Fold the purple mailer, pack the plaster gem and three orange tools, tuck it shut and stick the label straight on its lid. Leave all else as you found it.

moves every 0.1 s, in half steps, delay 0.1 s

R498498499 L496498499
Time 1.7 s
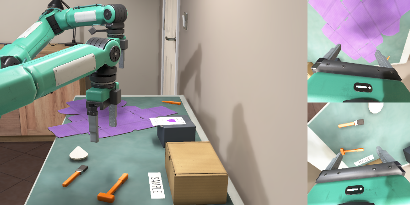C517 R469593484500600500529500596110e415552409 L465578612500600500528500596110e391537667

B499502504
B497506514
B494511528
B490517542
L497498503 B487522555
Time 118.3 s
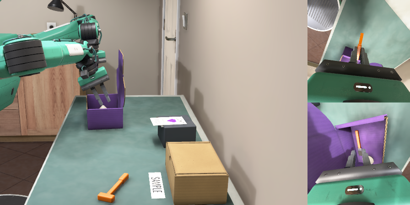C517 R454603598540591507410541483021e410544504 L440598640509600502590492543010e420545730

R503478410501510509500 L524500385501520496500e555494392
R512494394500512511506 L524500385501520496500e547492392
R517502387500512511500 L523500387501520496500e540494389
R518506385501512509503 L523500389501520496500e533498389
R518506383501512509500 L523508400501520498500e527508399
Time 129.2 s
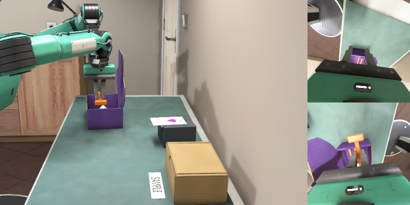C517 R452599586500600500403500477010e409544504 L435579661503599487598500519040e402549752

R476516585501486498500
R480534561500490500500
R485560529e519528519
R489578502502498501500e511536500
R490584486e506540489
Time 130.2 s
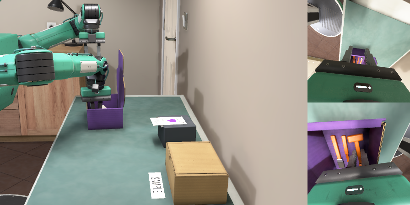C517 R447626598500600500405500470018e417556511 L435579661503599486598500519040e402549752

hold
R499490497
R499452497
R498410499
R498386499e487444502
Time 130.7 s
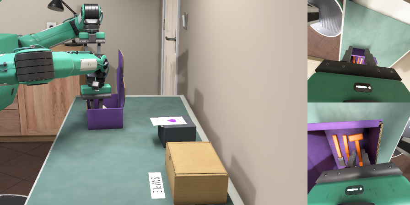C517 R447617598500600500405500470018e416552511 L435579661503599486598500519040e402549752

R498388493500500500504
R506406464502502501500
R512430432504504501504
R517450406508506501500e455496429
R516456395508508501504e450502425
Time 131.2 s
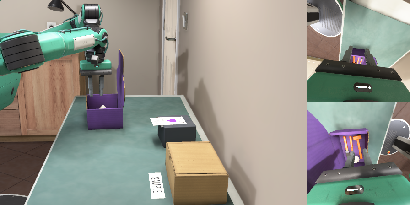C517 R449595586499600503404500472027e408543501 L435579661503599486598500519040e402549752

R517458393508508503500e448506426
R515460397508508503505e451508436
R518458396508508503500e449508439
R518458396506508502504e454508450
R518460396506508502500e457508455
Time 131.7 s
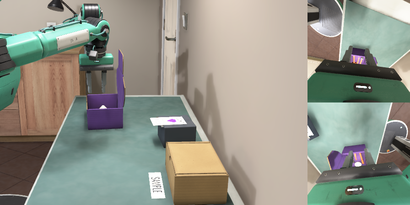C517 R453584559498599510402500479040e394545484 L435579661503599486598500519040e402549752

R516464402506506500500e462508463
R510476438504504499500e478504479
hold
R499496502
hold
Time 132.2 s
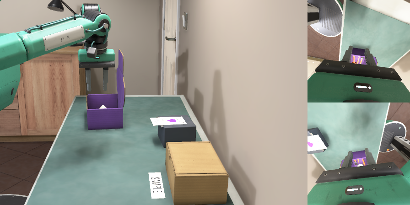C517 R456580545498599514402500482040e388546479 L435579661503599487598500519040e402549752

R502498507 L503498497
R527496531496500501500 L536496481504502501500
R557494561492500499500 L576494466506502502500
R575494580490500499500 L601496455508500503500e566478424
R574496579492500499495 L599498455508500501495
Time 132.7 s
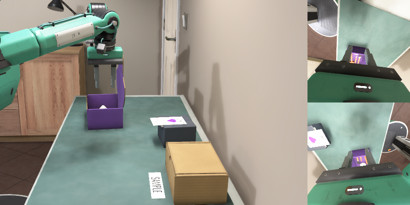C517 R466579556498600509402500482040e399543490 L448579655501599490598501518040e411547743

R555504571492500497500e558486582 L579502456509500499500
R538518560495500496484e545496565 L557516459507500498488
R516538550497500497500e530510540 L533536461
R501550539e522520523 L517550466
R494538521 L504538478
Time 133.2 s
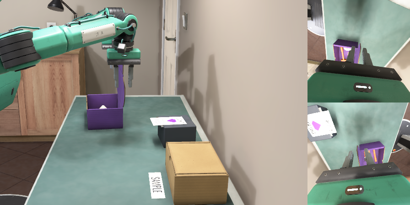C517 R475586571499600505402500482024e409543504 L462586645500600495598501518024e421547729

L499512491
hold
R496496499500500500476 L496496499500500500476
L498498499
hold
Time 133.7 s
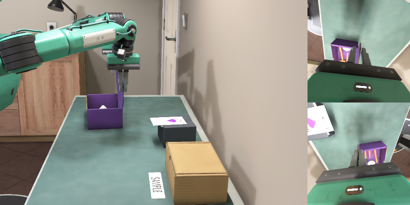C517 R475587572499600505402500482002e409544504 L462587643501600495598500518002e422548728

hold
hold
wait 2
R494500500500508500500 L494500500501492498500
R490500499500516500500 L490500499501484498500
R485502499500528500500 L486500497500474500500
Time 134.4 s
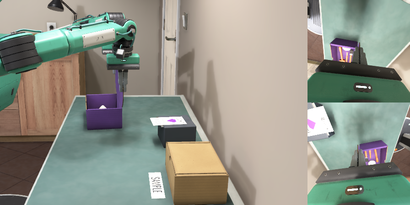C517 R474587571500600505401501487001e409543503 L461587643501600495597500524002e422548729

R483502500499536502500 L485500495500466500500
R480500501499540502500 L481500493500460500500
R480500501500540500500e494492494 L482500491500460500500
R480500503500540500500e493488495 L483500490500460500500
R479500505499540502500e494490498 L484500490500460500500
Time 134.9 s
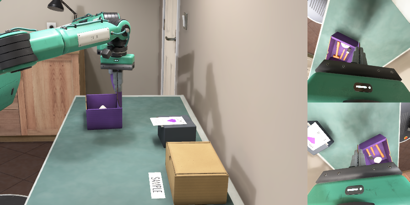C517 R470587572502600505402501521001e406541501 L457587642502600495584500554002e421546729

R481500506499542502500e496492499 L485500488500458500500
R480500508499542502500e497492501 L486500486500458500500
R482500508499540502500e497492501 L486500486500458500500
R481500510500540500500e499492504 L488500485501460498500
R483500511500540500500e499490504 L488500485501460498500
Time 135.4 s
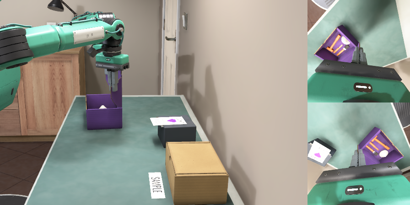C517 R466587574503600505416500555001e405539500 L454587638504600497559500581002e421543727

R483500513499540502500 L489500483500460500500
R485500514499540502500 L491500484500460500500e503484484
R485500514499540502500 L493500483500460500500
R486500514500540500500 L493500483501460498500
R488500517500540500500 L496500482501460498500
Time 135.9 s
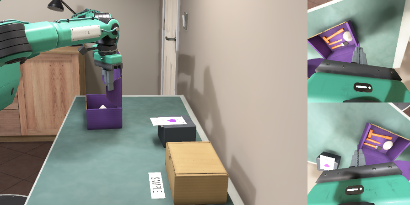C517 R462587577505600503441500581001e404536501 L452587634505600498526500596002e422539723

R488500517499540502500 L496500482500460500500
R490500517499538502500e502484518 L498500482498460499500
R488502517501538498500 L496502482499462496500e503484480
R486504516501538492500 L494504481501462490500e501480479
R482508515503536486500 L492508482502464484500e500480481
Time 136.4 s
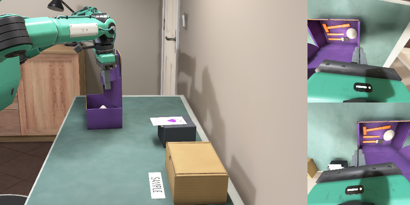C517 R459588581508600502473500596001e403531503 L451588629508600501491500600002e422535718

R481510512507532481500 L489510483502466477500e498478482
R480516510508526473500 L484514486502474471500
R477520505509518469500 L481518487502482465500
R477522500508510465500 L477522492505490463500
R480524497506504464500 L479524494505496462500
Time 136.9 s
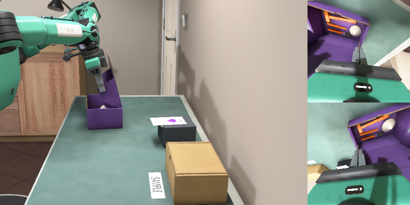C517 R454592583534594505493497600001e397529497 L447592626533594506471504596002e421529714

R482528496507500462500 L480526497508500460500
R482530496507500462500 L480526497507500462500
R482530496506500464500 L482526496507500462500e506482453
R486530497506502466500 L486526497506500464500e508484448
R490526499506500470500 L488522498505500468500
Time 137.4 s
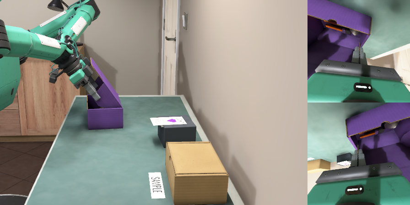C517 R451599582564576511491493599001e394534490 L443599625563577512473507596002e422524703

R492522499504500478500 L492518499504500476500
R494514500502500488500 L494510500501500485500
hold
hold
hold
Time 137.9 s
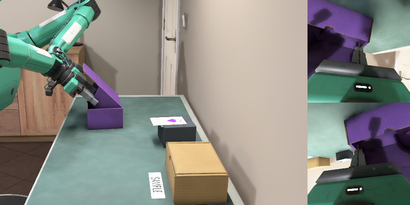C517 R450602582572568513490491599001e394538488 L442602625572568514473509596002e424524697

R498500499496496501520
R497494497491492501500
R480466484487488506500e467468486
R467442467489486513494e436458464
R480456438497484520500e415492434
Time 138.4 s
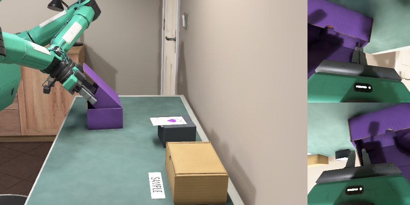C517 R446596579569572513483498599015e387532484 L442602625571569513473509596002e424524697

R511490417506486525494e419532424
R549508433507490528500e459532454
R574506471505492527491e514514503 L500500500500500500500
R593502508503494527500e555500537
R595500525503494527500e573498556
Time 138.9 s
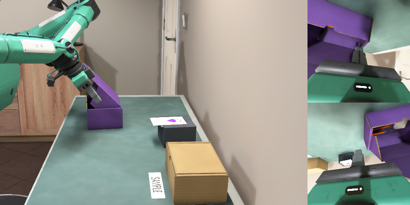C517 R459596567548585523475488596000e382537478 L442602624571569514473508596002e424524698

R572502547501496522500e578494568
R544508562500498517500e571496568
R515532565498500512500e558504557
R499554551e543512539 L499498502501502498520
R492560529499500502500e527518520 L499498502503504499500
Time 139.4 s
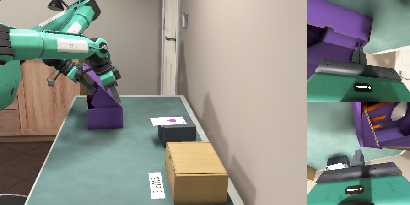C517 R470602580535591524476484596000e398537492 L442602625571569514474508596010e424524697

R494544511 L494492500506508500500
R497526503 L466476494508510503500
L439458487506508506500
L421464476503506516500e484470479
L420476469501504528512e492480482
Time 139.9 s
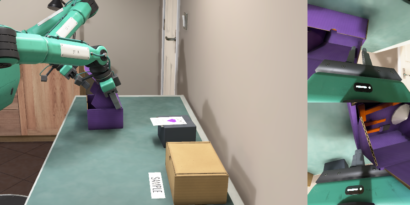C517 R470606581535590524476484596000e399538493 L431596622568572512480503598022e421518695

L434474466497504533500e496492492
L453460466497502533536e497494503
L482442468496500530500e495496515
L501426467494500528529e494496517
L511418468494500528500e495498513
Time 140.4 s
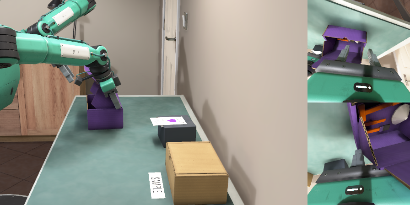C517 R470606581535590524476484596000e399538493 L422584613547588508482500598080e419516696

L514420467495500526520e499498504
L524430468494500528500e505506498
L539444469494500528500
L561468471493500531500
L574490471494500530500
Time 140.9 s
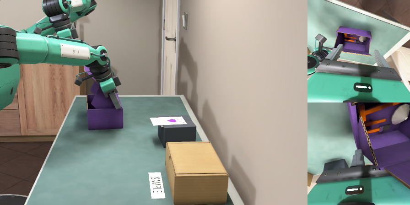C517 R470606581535590524476484596000e399538493 L430568604522597504482500598100e421519695

L555502483497500520500
L521502495
hold
L499498502
L499504502499500502500
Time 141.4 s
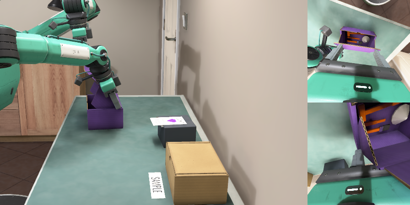C517 R470606581535590524476484596000e399538493 L437568602513599503482500598100e424523692

L497534501497498514500
L490568499493498525500
L474590495494498521500e526554505
L464604494e520544499
L457608491e517538495
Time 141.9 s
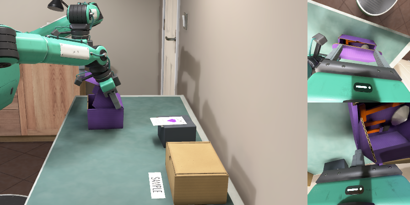C517 R470606581535590524476484596000e399538493 L431584601500600500481500598100e429532693

L458604492500502500500e518540492
L466598494e519540490
L478588496e516538491
L484574498
L489558500
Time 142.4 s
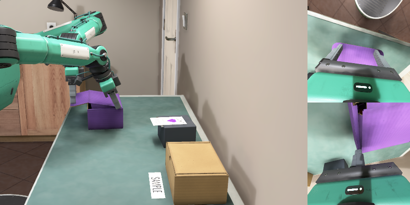C517 R470606581535590525475484596000e399538493 L424607599500600500481500598100e433542691

L491552501
L494552500
L496554501500500500500
L497552501
L505534504
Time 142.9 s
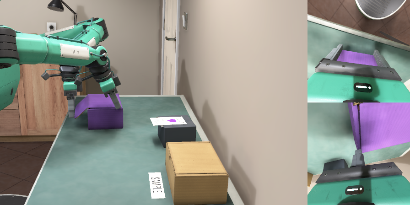C517 R470606581535590525475484596000e399538493 L423621599500600499481501598100e435549689

L517508506
L530484506
L537466509e493482513
L537448509e491472514
L533436508
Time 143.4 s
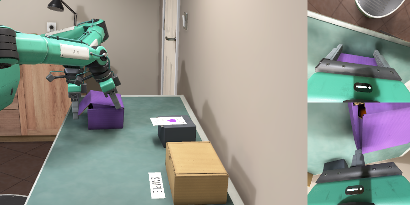C517 R470606581535590525475483596000e399538493 L428617600500600500482500598100e434547691

L528428506
L524432504
L523446506
L525466507
L527488508
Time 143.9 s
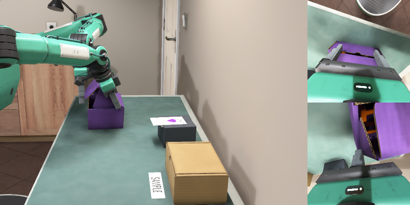C517 R470606581536590525475483596000e399538493 L434603601500600500482500598100e433542694

L528500506
L530504506
L526502505
L518500504
hold
